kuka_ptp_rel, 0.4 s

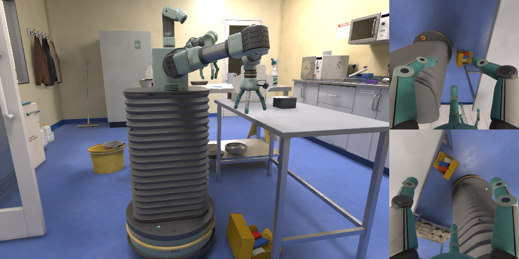R joints 109 49 -109 127 -112 95 47, 391 -217 880, 0 0 -100, -100 0 0, 142, tips 0 -83 147, 71 41 147, -71 41 147. L joints 128 53 -96 137 -93 111 77, 300 220 1020, 0 0 -100, 87 50 0, 79, tips 0 48 146, 41 -24 146, -41 -23 147. Torso joints 267. Base. Camera -70 -1306 1071, 16 95 -25, 98 -17 -1

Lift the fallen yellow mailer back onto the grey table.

R: PTP_REL {A1 -7.58, A2 5.95, A3 -5.37, A4 6.05, A5 -11.09, A6 -5.01, A7 4.42}
L: PTP_REL {A1 -0.01, A2 0.01, A3 -0.06, A4 -0.07, A5 -0.04, A6 0.00, A7 -0.08}
L: GRIP(79.5)
